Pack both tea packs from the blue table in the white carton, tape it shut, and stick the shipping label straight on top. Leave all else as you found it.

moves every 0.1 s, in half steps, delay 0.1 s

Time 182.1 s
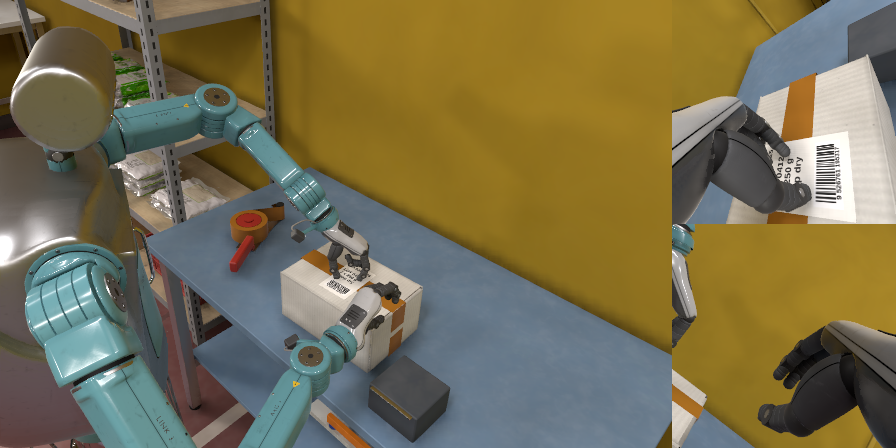C534 R526680442556557561539418542030t516524624i521569625m504570625e457672338 L509700492498600500401498514022t515479625i515427625m507457574e435621538

R526492468 L471478469e500480500
L468504466
R500500500 L481530480
L495536495
hold
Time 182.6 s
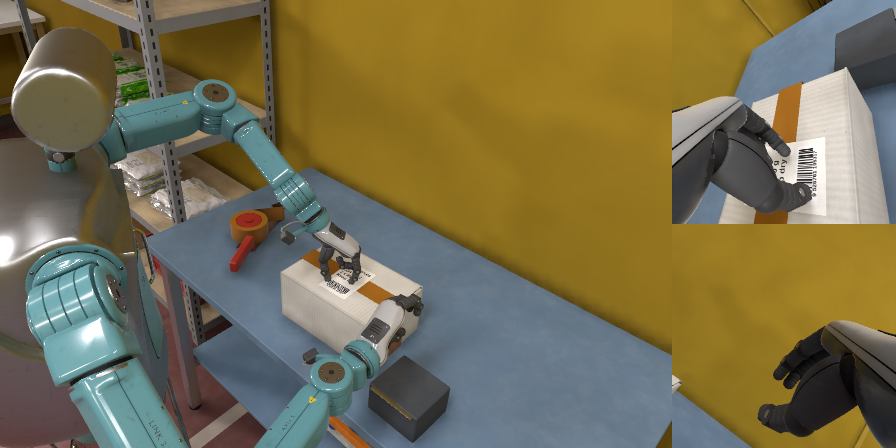C534 R533678433556557560539418542030t516524624i521569625m504570625e457670335 L504699487497600500401497514022t515479625i515427626m507457574e434620538

L498504501i500498500
L498486501
L490476491i500498500
L475478472
L469502469i499500500
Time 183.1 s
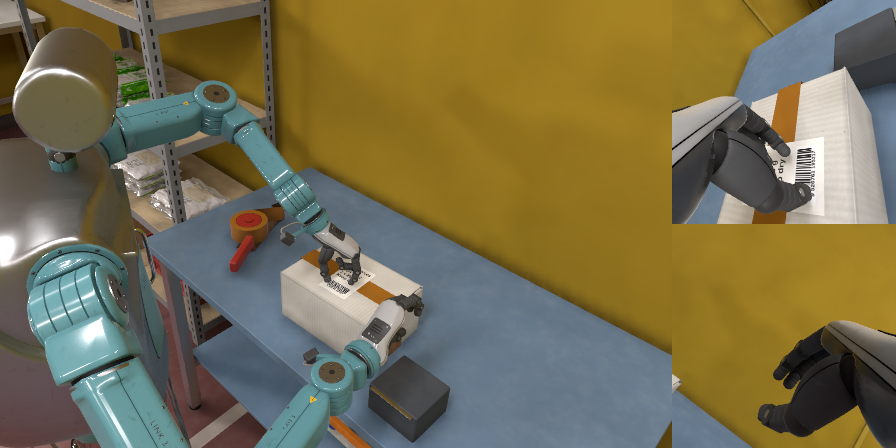C534 R533678434556557560539418542030t516524624i521569625m504570625e457670335 L504697487497600500401497514022t515479625i515427626m507457574e434619538

L483528481i500501500e507512491
L495534495
L500520500
L498514501i500499500
R502502501
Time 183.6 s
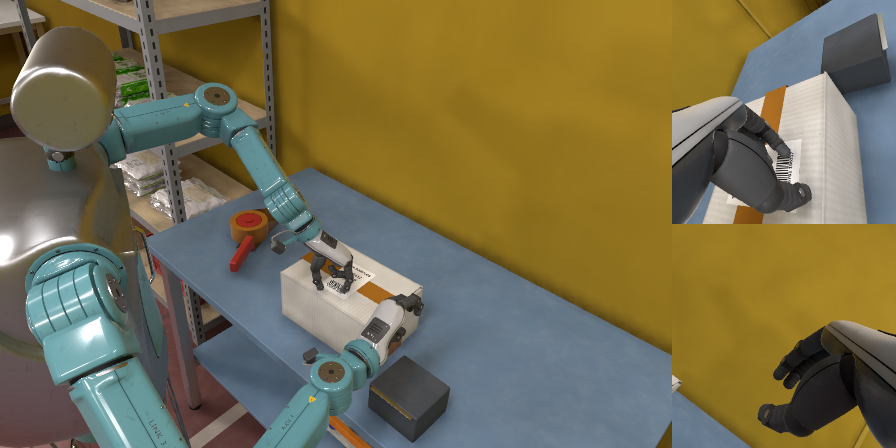C534 R533678433556557560539418542030t516524624i521569625m504570625e456670335 L500700482498600500401498514022t515479625i515428625m507457574e435621538

hold
Li500498501
Li500497501
hold
Li500497501
L498510501i500496501
L498508501
L501506504
L506506510
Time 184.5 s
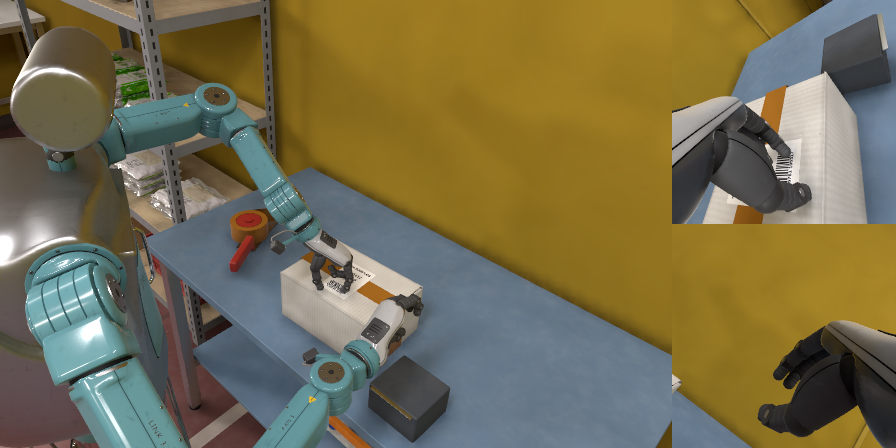C534 R533678433556557560539418542030t516524624i521569625m504570625e456670335 L500700482498600500401498514022t515479625i515428625m507457574e435621538

L511508513i499496501
L514508518
L510508515
Li498495500
L502508507
